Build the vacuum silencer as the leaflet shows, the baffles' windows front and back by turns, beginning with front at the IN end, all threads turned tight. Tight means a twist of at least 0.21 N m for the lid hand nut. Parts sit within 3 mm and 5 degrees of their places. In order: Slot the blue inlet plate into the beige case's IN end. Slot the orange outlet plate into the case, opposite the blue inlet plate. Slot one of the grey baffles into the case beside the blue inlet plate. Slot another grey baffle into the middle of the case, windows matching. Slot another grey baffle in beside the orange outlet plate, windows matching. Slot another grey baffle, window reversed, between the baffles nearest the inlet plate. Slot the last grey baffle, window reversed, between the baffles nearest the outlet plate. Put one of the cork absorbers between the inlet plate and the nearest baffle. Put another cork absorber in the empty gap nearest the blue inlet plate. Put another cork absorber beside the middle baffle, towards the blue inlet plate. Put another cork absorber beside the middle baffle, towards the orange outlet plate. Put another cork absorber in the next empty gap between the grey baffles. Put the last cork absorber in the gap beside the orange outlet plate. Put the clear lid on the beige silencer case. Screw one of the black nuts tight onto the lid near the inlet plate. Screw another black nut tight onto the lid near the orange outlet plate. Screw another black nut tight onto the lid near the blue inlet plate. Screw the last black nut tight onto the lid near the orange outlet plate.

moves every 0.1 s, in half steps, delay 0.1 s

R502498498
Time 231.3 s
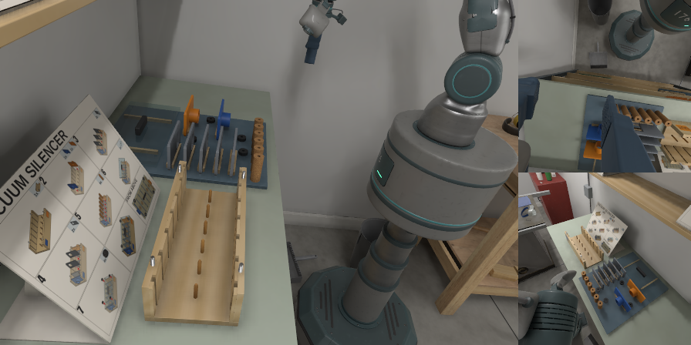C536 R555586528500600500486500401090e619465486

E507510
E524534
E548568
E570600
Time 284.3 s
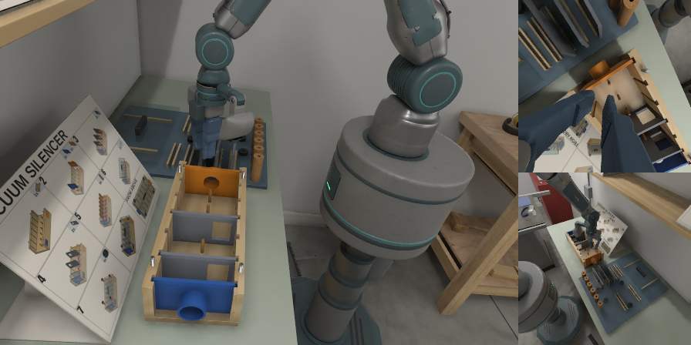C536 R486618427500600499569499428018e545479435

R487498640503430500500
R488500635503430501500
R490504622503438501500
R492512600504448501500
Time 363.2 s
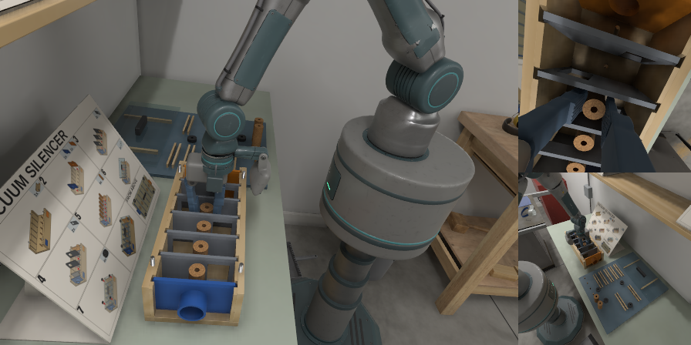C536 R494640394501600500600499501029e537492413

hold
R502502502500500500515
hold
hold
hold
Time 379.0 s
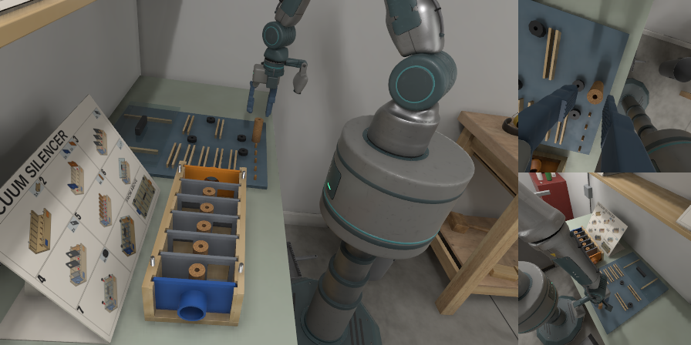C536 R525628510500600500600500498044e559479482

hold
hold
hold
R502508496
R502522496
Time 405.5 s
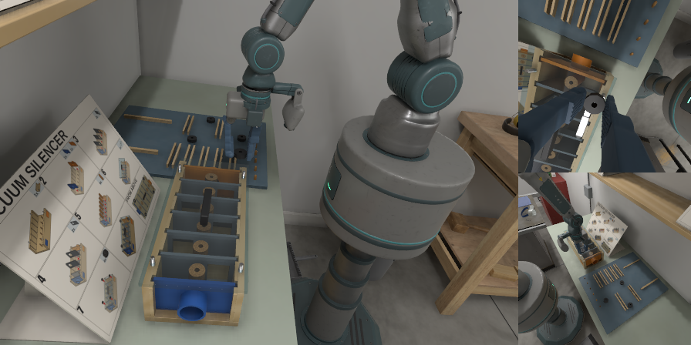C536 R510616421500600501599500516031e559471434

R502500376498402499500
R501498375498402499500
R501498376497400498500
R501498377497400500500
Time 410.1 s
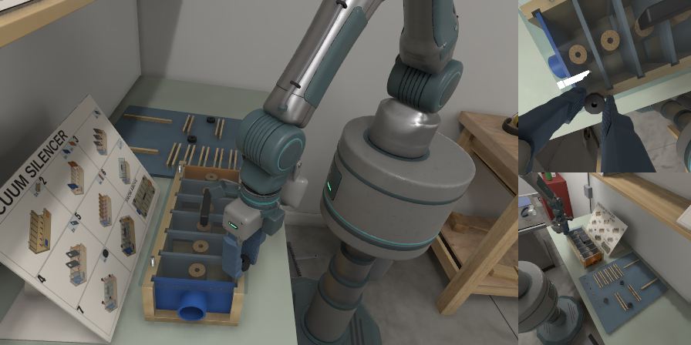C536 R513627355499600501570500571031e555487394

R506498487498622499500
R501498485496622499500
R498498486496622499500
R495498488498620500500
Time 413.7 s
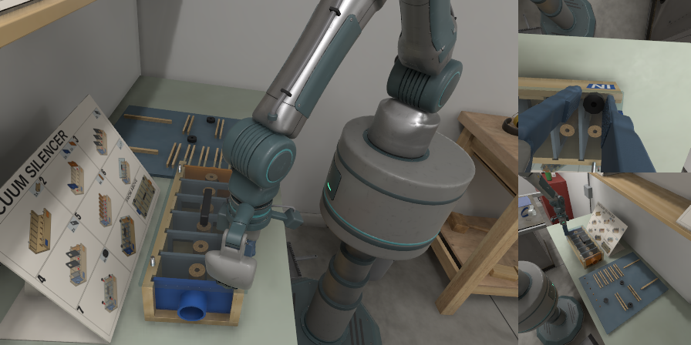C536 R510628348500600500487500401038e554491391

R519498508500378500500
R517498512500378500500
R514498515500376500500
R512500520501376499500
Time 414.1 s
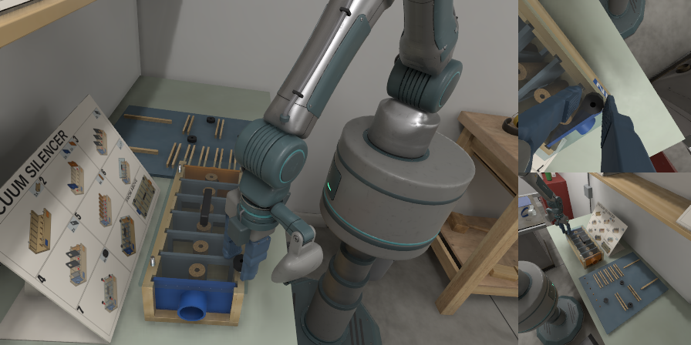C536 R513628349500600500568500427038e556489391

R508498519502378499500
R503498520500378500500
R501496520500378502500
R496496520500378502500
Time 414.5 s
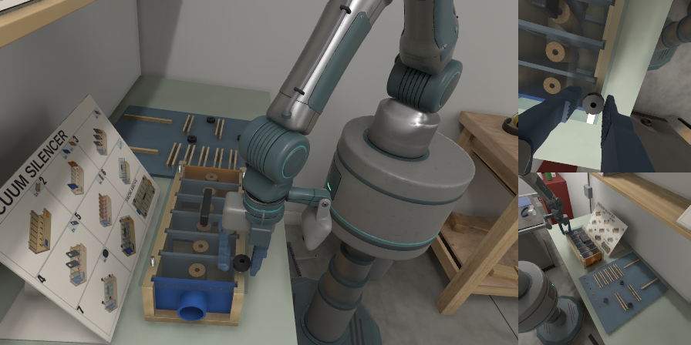C536 R514628352500600500600500507038e556488393

R493496517502378501500
R489498515502378501500
R486498512501376501500
R484498509501376502500
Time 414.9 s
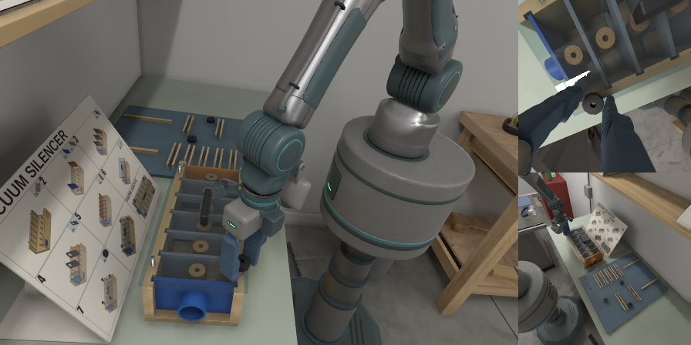C536 R513628355500600500558500581038e555487395

R484498504500382500500
R489498498500402500500
R494496494500428502485
R499496494500460502500
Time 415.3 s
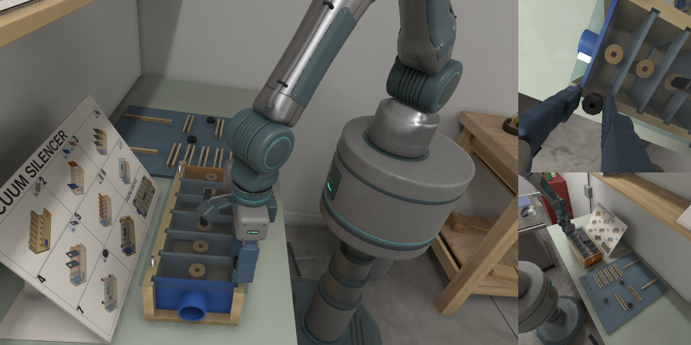C536 R509628356500600500480500598038e553488395

hold
R501496498500500500500
hold
hold
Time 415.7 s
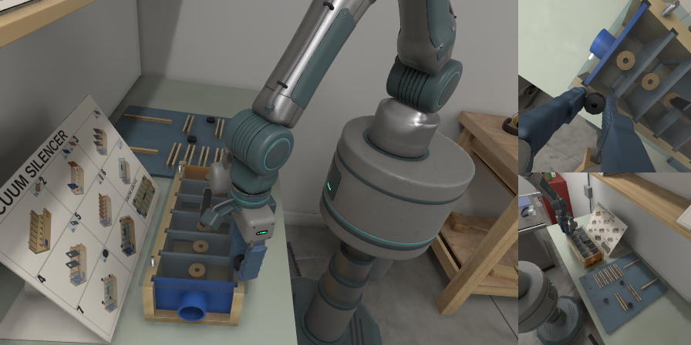C536 R509628356500600500463500593031e553489395

R504496500499528502490
R508496501499558502500
R511496499500588500500
R513496498498608500500
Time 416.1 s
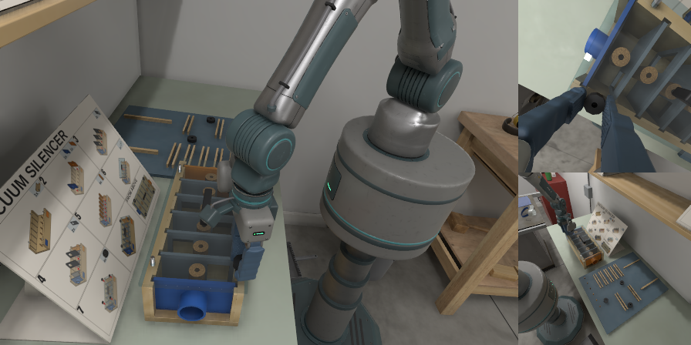C536 R510628356500600500481500598031e553488395

R514496495498620500500
R513496492498624500500
R511496491498624501500
R508496490497622499500
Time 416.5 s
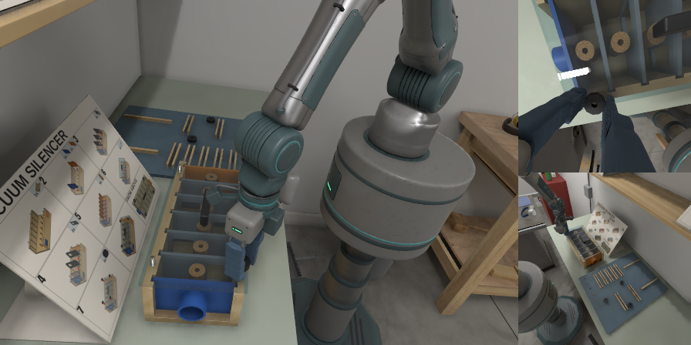C536 R513628355500600501557500582031e555488394

R505496488497622500500
R503496488497622501500
R500496487497622501500
R497496490498622502500
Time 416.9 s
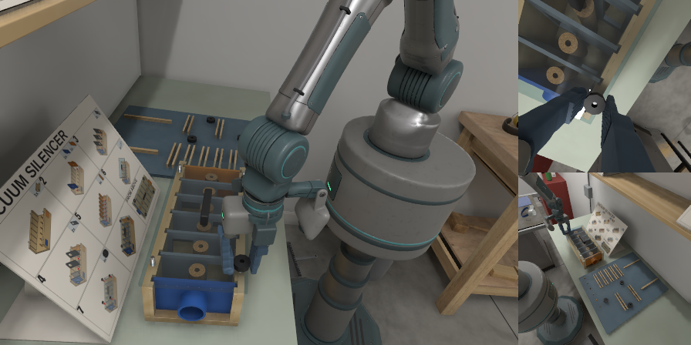C536 R514628352500600501600500510031e555488392

R493496491498624500500
R491496492498624501500
R490496494498624501500
R487496498499622501500
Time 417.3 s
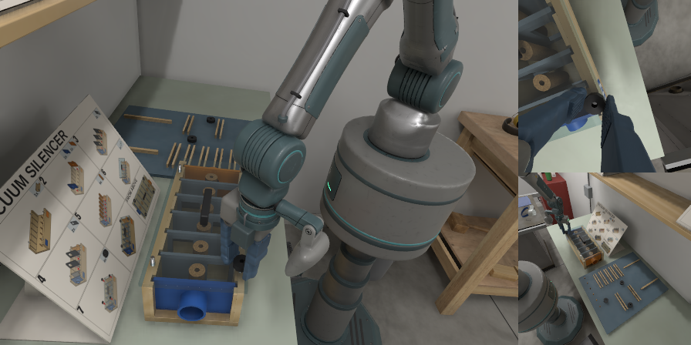C536 R513629349501600501572500431031e555490391

R487496501499622502500
R488496504499622502500
R488494508500624502500
R490494510500624502500
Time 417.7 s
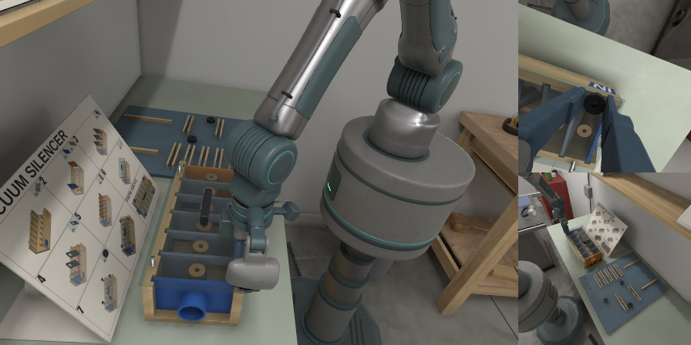C536 R510629348501600500494500400031e553491391

R491494513501622502500
R494494514501622502500
R497494515501622502500
R499494517500622500500
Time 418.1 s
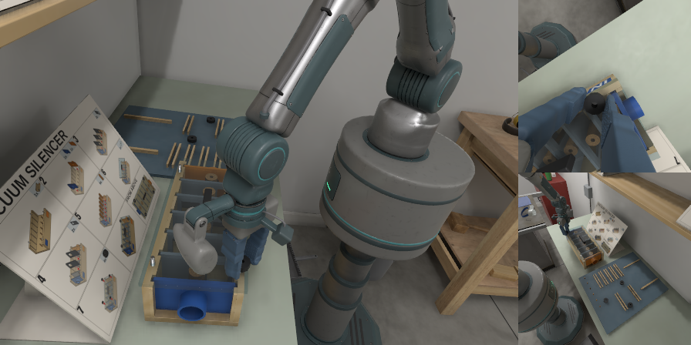C536 R507629350501600500420501439031e552491392

R503494517500624500500
R507494516500620500500
R508494512500600500500
R508494509502576500510
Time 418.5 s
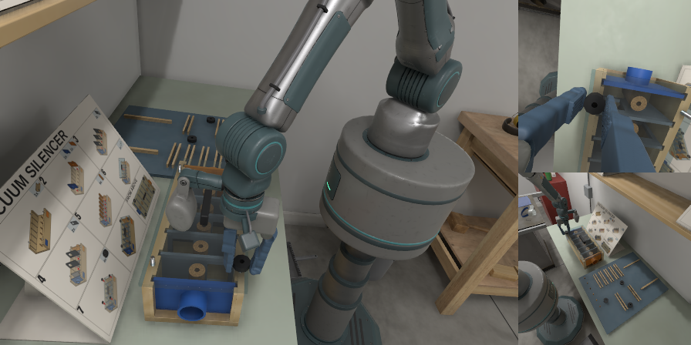C536 R506629353500600499402500521031e552490394

R506494504502544499507
R505494502500518500500
hold
R504496500500500500500
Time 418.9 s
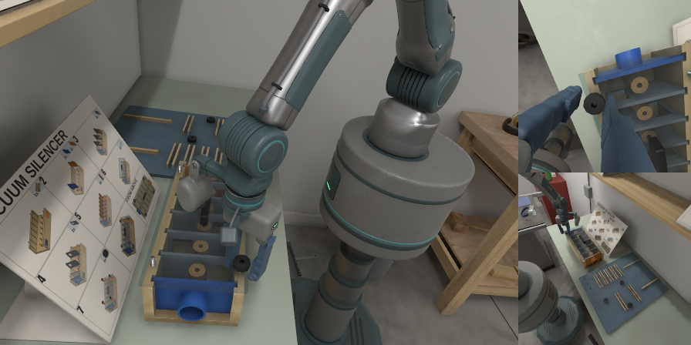C536 R507629354500600500415500553038e552490394

R500496500500486500500
R497496499500468500500
R496496493500432500500
R497496488500398500500
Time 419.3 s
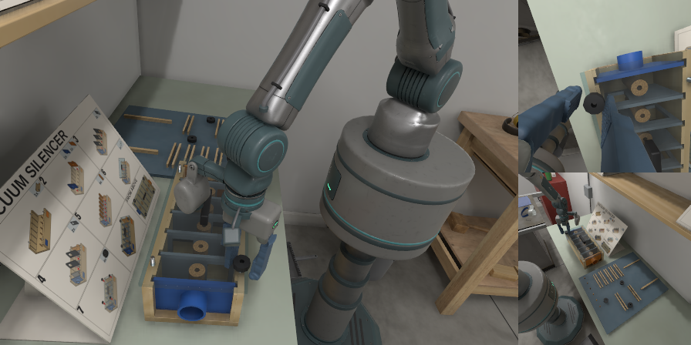C536 R507628354500600500410500544038e552490394

R501496483500380500500
R504498484500378500500
R510498485500378500500
R513498488500376500500
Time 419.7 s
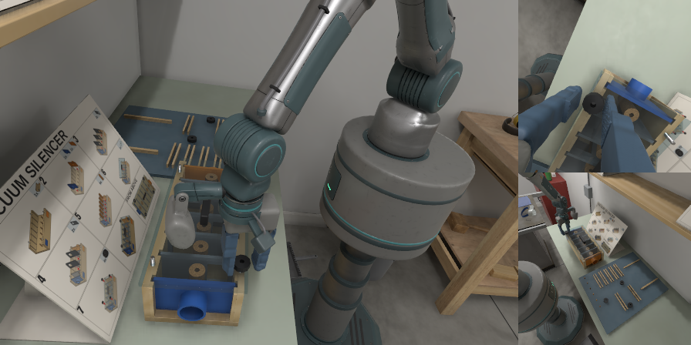C536 R506628350500600500406500467038e552491392

R516496489499376502500
R518496493499378501500
R520496497500378500500
R520498502500378500500
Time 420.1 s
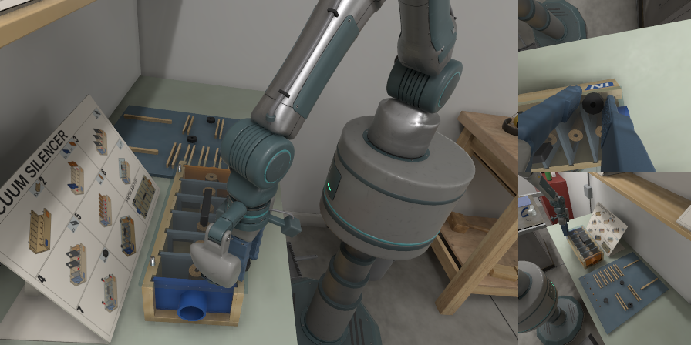C536 R509628348500600500466500406038e553491391

R521498504500378500500
R519496508500378500500
R517496512500378500500
R514498515500378500500
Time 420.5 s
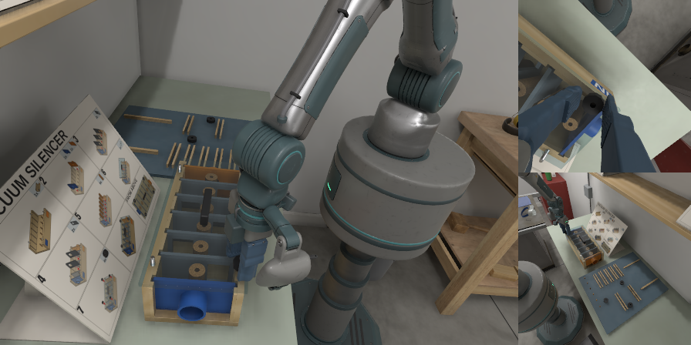C536 R512628348500600500551500414038e555490391

R513498518503378500500
R508496519503376501500
R503496520502376499500
R499498520500378500500
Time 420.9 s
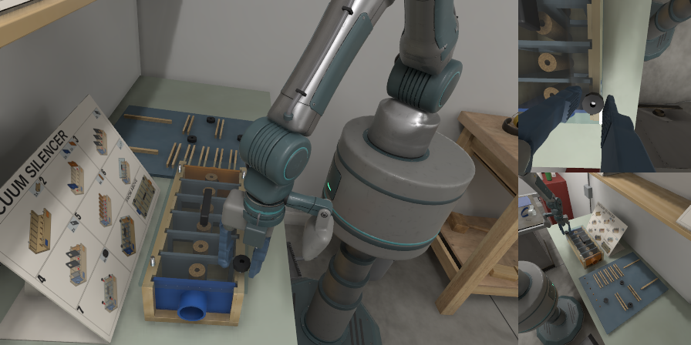C536 R515628351500600500599500485038e556488392

R495498518500378500500
R493498517500378500500
R491498516502378501500
R488498513501378501500
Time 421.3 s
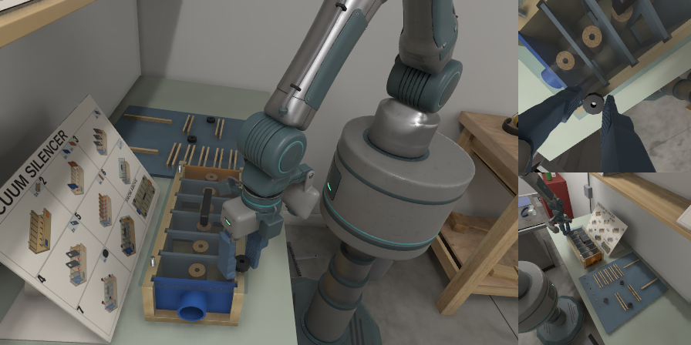C536 R513628355500600500575500567038e555488394

R486496508501376502500
R484496502500380500500
R487496498500402500500
R494498494500428502485
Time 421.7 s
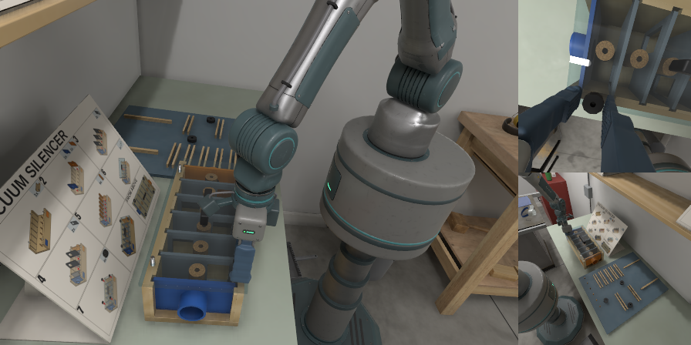C536 R510628356500600500496500600038e553488395

R501498496500462502500
hold
R503496499500498500500
hold
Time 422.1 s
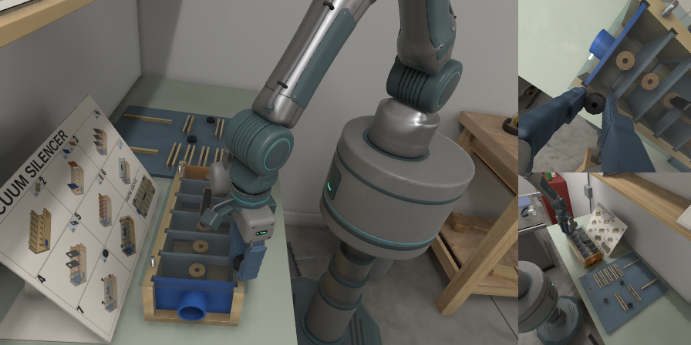C536 R509628356500600500464500593030e553489395

hold
R506496500500528500490
R508496501500558500500
R513496500497588501500
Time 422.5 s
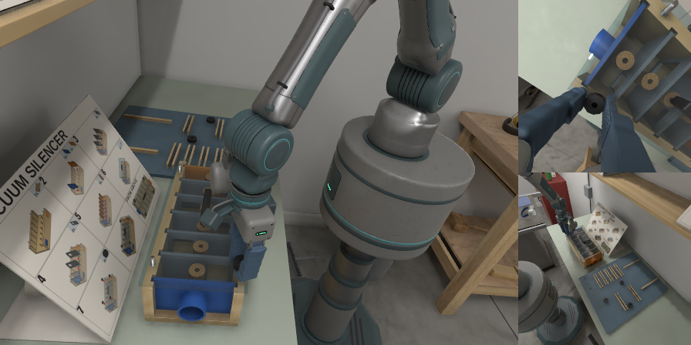C536 R509628356500600500469500595030e553489394

R515496499498608500500
R516496497498620500500
R513496494498622500500
R511496491497622499500
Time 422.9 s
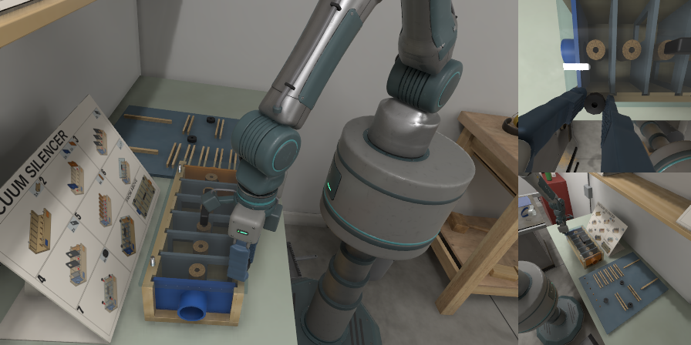C536 R512628355500600500538500592030e554488394

R509496489497622499500
R507496487497622500500
R504496486497622501500
R500496487497622501500
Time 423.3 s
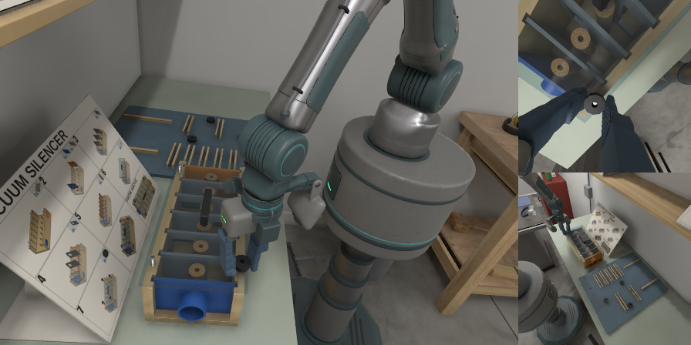C536 R514628353500600501595500531030e555488393

R497496488498622500500
R495496489498622500500
R493496492498622501500
R490496495498622501500
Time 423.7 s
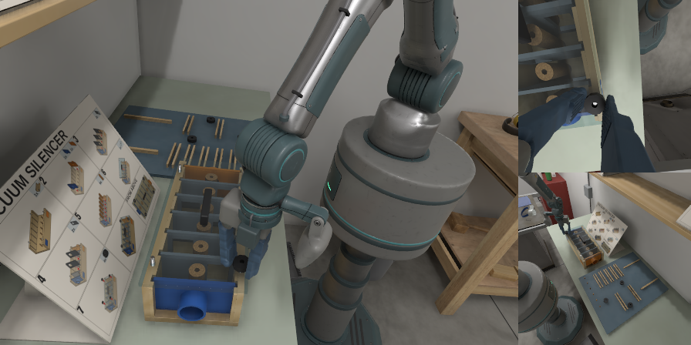C536 R513628350501600501585500448030e555489391

R489496497499622501500
R487496501499624502500
R488496504499624502500
R489496506500622502500
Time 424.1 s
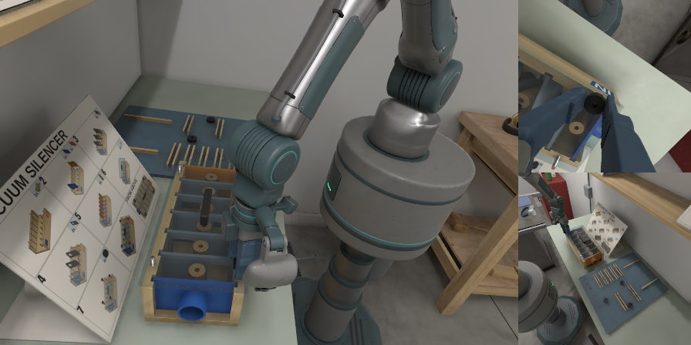C536 R511629348501600500515500401030e554491391

R489496511500622502500
R491496513501622502500
R494496514501622502500
R496496517500622500500
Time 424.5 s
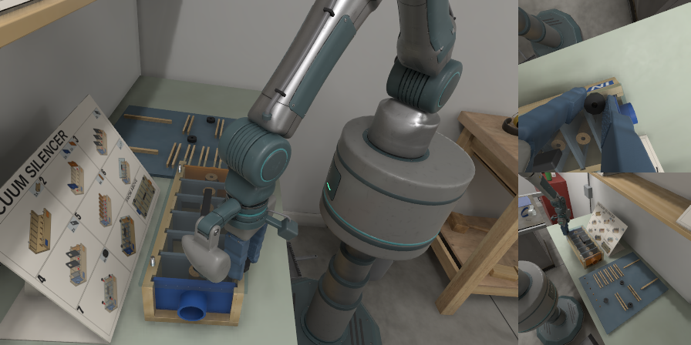C536 R508629349501600500435500424030e552491392

R499494517500622500500
R503494517500622500500
R505494515502618500500
R508494514502600500500
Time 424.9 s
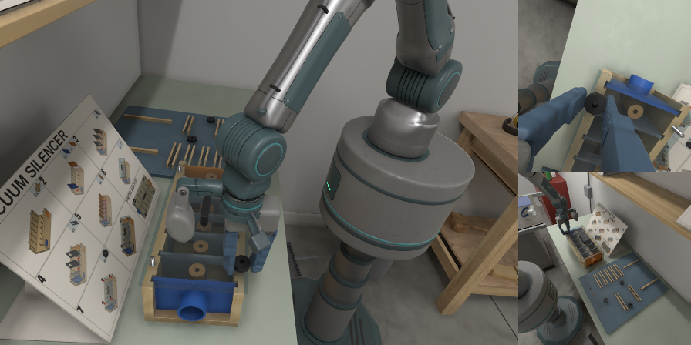C536 R506629352500600499400500500030e552490393

R508494511500576500510
R507494506500544500508
hold
hold
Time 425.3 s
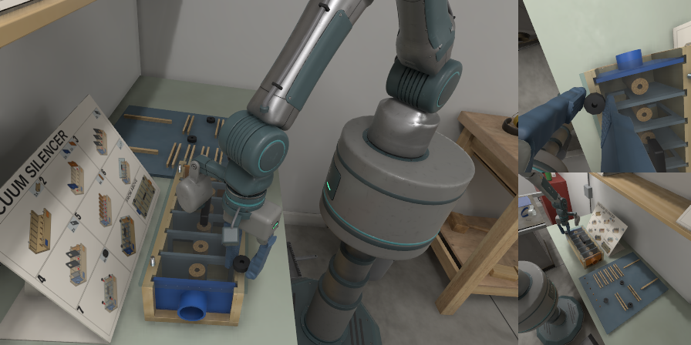C536 R507628354500600499415500552038e552490394

R504496500500498500500
R500496500500486500500
R497496499500468500500
R496498493500432500500
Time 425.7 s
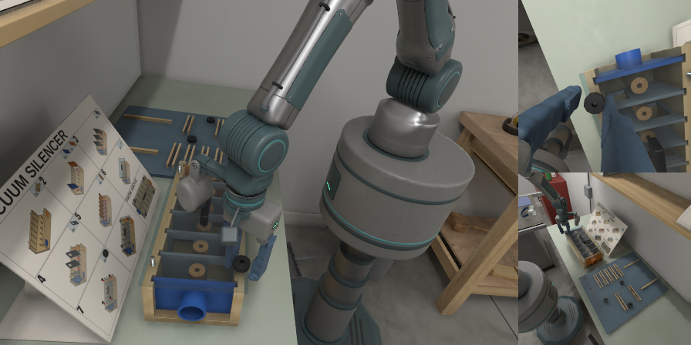C536 R507628354500600500413500550038e552490394

R497498488500398500500
R502498485500380500500
R506496483500378500500
R510496485500378500500
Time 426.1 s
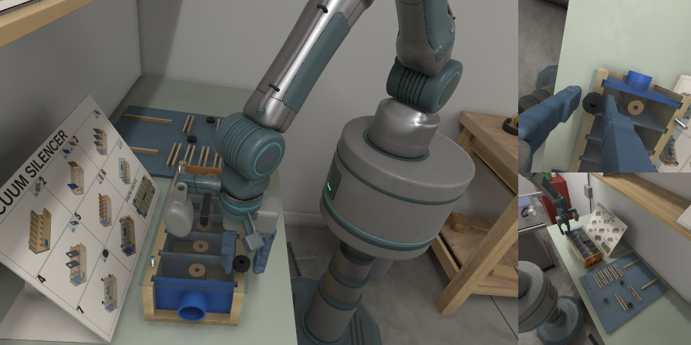C536 R506628351500600500401500488038e552491393

R513496488499376502500
R515498491499376502500
R518498493500378500500
R518496496500378500500
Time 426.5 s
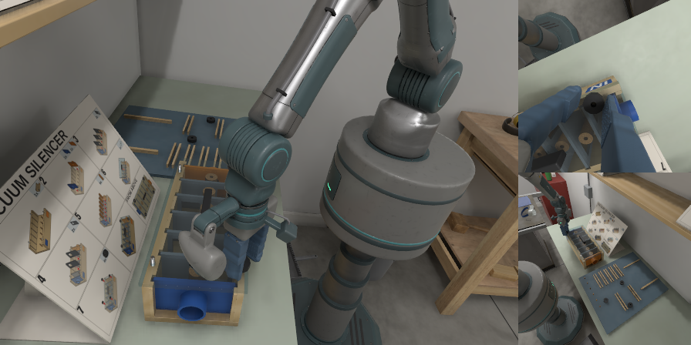C536 R508628348500600500446500416038e553491391

R521496499500378500500
R521496504500378500500
R519498508500378500500
R517498512500378500500
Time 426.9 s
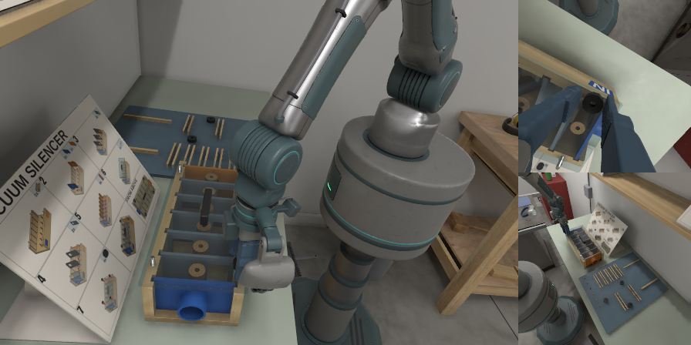C536 R512628348500600500531500405038e555490391

R514498515500378500500
R512498520501376501500
R508496519503376501500
R503496520502378499500
